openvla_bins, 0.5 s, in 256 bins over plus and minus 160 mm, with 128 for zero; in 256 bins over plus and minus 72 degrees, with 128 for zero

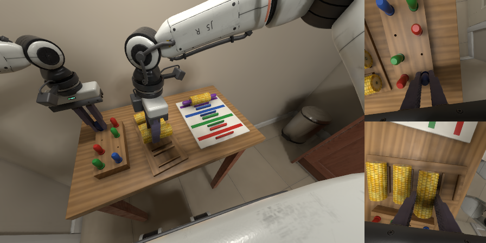R -97 40 423, -11 68 72, 46 68 -57, 42. L -310 20 471, 0 66 75, -93 28 -24, 17. Base. Head -16 49. Camera 421, 0 -66 -75

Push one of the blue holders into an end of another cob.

150 118 112 118 110 156 79 132 86 80 128 131 125 0 128 128 128 128 128
